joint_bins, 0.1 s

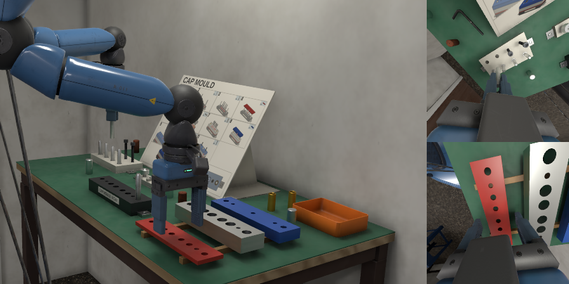R joints 23 -18 95 0 -77 -113, 288 -304 50, 0 0 -100, 100 0 0, 74. L joints 16 6 88 0 -94 -58, 459 328 142, 0 0 -100, -67 -74 0, 11. Torso joints 831. Base. Camera -248 -1121 415, 59 78 -21, 81 -59 4

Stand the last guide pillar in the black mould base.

128 128 128 128 128 128 201 119 120 138 128 126 137 0 128 128 128 128
